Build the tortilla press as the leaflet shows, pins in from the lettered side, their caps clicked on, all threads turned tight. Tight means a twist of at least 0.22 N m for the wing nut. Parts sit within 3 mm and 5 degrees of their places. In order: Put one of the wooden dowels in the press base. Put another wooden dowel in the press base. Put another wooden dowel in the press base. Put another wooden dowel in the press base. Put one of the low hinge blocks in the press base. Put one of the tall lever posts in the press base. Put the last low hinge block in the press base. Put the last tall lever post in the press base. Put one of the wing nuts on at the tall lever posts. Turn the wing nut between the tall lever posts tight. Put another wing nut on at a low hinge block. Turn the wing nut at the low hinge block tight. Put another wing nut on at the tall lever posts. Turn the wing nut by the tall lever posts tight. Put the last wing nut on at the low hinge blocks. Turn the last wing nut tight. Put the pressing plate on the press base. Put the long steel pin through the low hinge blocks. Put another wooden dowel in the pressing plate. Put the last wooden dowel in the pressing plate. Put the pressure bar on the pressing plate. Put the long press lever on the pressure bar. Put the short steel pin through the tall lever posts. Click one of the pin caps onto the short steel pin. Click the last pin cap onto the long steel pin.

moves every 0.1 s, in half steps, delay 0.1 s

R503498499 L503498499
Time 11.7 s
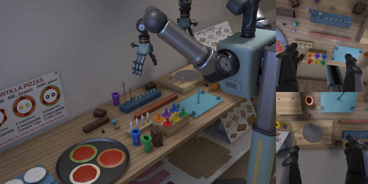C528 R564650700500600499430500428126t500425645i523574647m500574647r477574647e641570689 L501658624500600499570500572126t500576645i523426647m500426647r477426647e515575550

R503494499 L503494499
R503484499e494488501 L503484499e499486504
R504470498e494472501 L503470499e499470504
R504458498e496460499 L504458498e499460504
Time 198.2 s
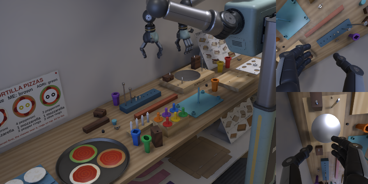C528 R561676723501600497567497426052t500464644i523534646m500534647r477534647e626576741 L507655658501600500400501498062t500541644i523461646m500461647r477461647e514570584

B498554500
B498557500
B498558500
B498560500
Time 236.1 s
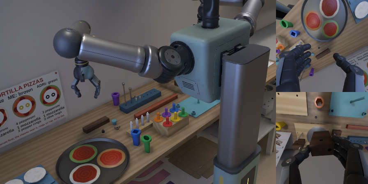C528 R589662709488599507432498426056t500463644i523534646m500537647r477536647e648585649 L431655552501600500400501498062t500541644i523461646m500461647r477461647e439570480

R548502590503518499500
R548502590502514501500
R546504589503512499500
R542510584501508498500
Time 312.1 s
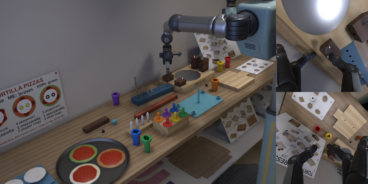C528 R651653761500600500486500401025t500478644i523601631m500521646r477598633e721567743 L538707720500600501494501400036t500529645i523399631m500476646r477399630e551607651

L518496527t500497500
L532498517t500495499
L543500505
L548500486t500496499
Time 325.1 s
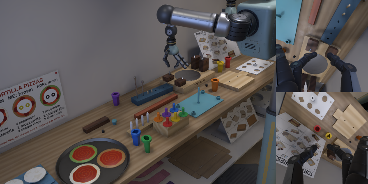C528 R651653761500600500486500401025t500478644i523601631m500521646r477598633e721566743 L543684687500600500411500545026t500523645i523397629m500479646r477399631e530584617

L508442416498468499500e488454424
L508444416498468499500e494454426
L508444416500468500500e497460423
L508446416498468499500e502458422
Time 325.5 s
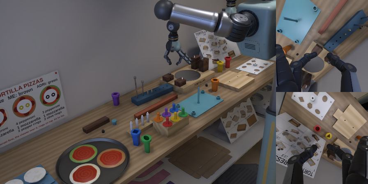C528 R651653761500600500486500401025t500478644i523601631m500521646r477598633e721567743 L545670667500600501402500519026t500523645i523397629m500479646r477399631e528574599

L507444418498468499500e507464422
L506444420498470499500e507476418
L507448430500478500500e513474427
L505456446e516474448
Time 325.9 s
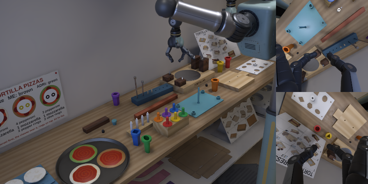C528 R651653761500600500486500401025t500478644i523601631m500521646r477598633e721567743 L546659650500600501400500497026t500523645i523397629m500479646r477399631e530567580

L504470466498498499500
L503488485
hold
L500500500
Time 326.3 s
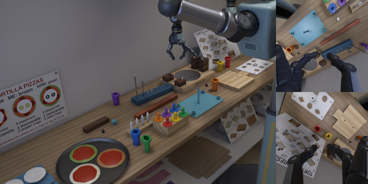C528 R651653761500600500486500401025t500478644i523601631m500521646r477598633e721567743 L546655646500600500400500496026t500523645i523397629m500479646r477399631e531566576

hold
hold
hold
L503498499
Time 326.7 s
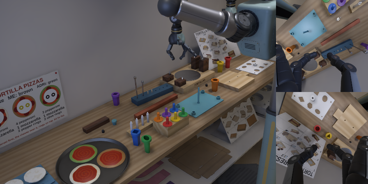C528 R651653761500600500486500401025t500478644i523601631m500521646r477598633e721567743 L546655646500600500400500497026t500523645i523397629m500479646r477399631e531566576

L503498499
hold
hold
hold
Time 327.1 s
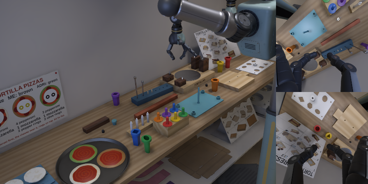C528 R651653761500600500486500401025t500478644i523601631m500521646r477598633e721567743 L546655646500600500400500497026t500523645i523397629m500479646r477399631e531566576

B501499500
B507494500
B518484499
B529473498
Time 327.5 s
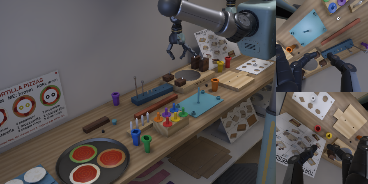C528 R651651765500600501486501401025t500478644i523601631m500521646r477598633e721567748 L546655651500600501400500497026t500523645i523397629m500479646r477399631e531566581

B536466498
B537465498
L504498505 B533469498
B524478499
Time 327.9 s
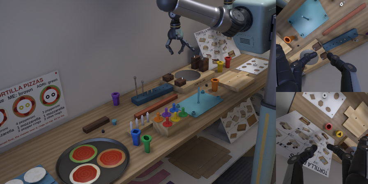C528 R652654789500600499485499401025t500478644i523601631m500521646r477598633e722567769 L547655675500600499400500497026t500523645i523397629m500479646r477399631e531566603

B511490500
hold
hold
hold
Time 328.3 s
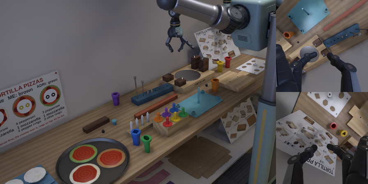C528 R652652789500600500485500401025t500478644i523601631m500521646r477598633e723566772 L547655675500600501400500497026t500523645i523397629m500479646r477399631e531566605

hold
hold
hold
hold
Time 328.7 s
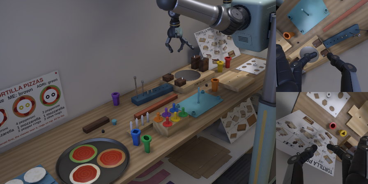C528 R652653791500600499485499401025t500478644i523601631m500521646r477598633e722567772 L547655677500600500400500497026t500523645i523397629m500479646r477399631e531566606

hold
hold
L485496494500498500500t500502500m500498500
L466500496500494500500t500505500m500495500
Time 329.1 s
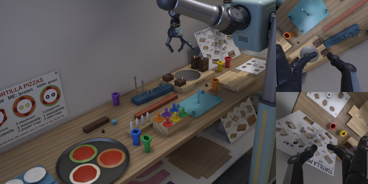C528 R652652790500600500485500401025t500478644i523601631m500521646r477598633e723567772 L545654676500600500400500496028t500523645i523397629m500478646r477399631e531566606

L445524496501484498500
L429550491501474498500
L424564487499468497500
L424566487501466498500
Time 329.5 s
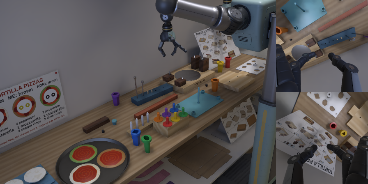C528 R652653791500600500485500401025t500478644i523601631m500521646r477598633e723567772 L532664675502600500402502480036t500527645i523397629m500474646r477399631e529573603

L424568487501466498500e491528503
L426568488501468498500e490528508
L427566490502468501500e488540507
L429568491503466499500e487550508
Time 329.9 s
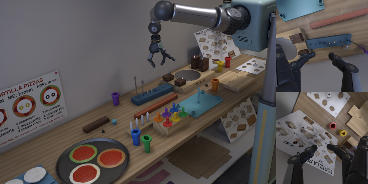C528 R652653790500600500485500401025t500478644i523601631m500521646r477598633e723566772 L515679673504600501410504456036t500528645i523397629m500474646r477399631e527580604

L427570490503466499500e488556511
L427568490503468499500e489552519
L430570489503468499500
L429568491503468499500e492548526
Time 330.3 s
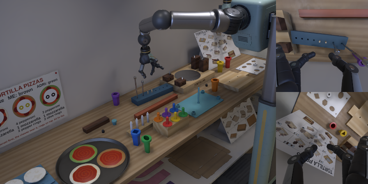C528 R652653790500600500485500401025t500478644i523601631m500521646r477598633e723567772 L499695671505600504424506435036t500527645i523397629m500474646r477399631e524591607

L429570491503468499500e491554530
L432570490503468499500
L438572492502472501500
L447568493502480501500
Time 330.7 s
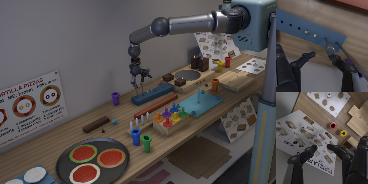C528 R652653790500600500485500401025t500478644i523601631m500521646r477598633e723567772 L484711670505600506441508419036t500527645i523397629m500474646r477399631e523602615

L465550495502488501500
L485532497
L498516499
L502506497
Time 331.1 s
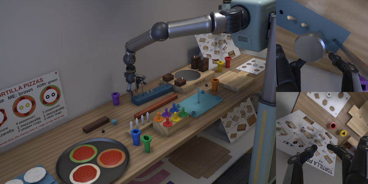C528 R652653790500600500485500401025t500478644i523601631m500521646r477598633e723567772 L479719669505600507446508416036t500527645i523397629m500474646r477399631e524608620

L503502499
hold
L503502499
Lt500501501
